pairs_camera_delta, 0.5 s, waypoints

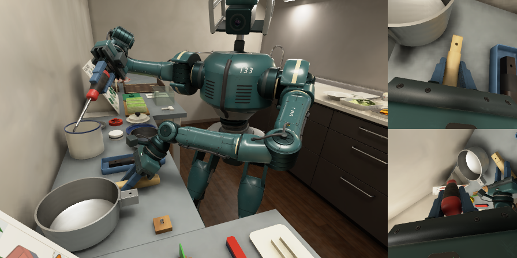R -260 -123 581, -13 83 -54, 24 55 80, 29. L -205 166 634, -66 75 8, -35 -39 85, 28. Base. Camera 1280, 3 -91 -40

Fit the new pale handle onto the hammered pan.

R: position x=+0 y=+0 z=-1 rotation rx=+0.4 ry=-0.2 rz=+0.0 grip=-28 | L: position x=+1 y=-17 z=-8 rotation rx=+0.0 ry=-0.1 rz=+0.0 grip=-28 | base forward=+0 left=+0 turn_left=+0.0
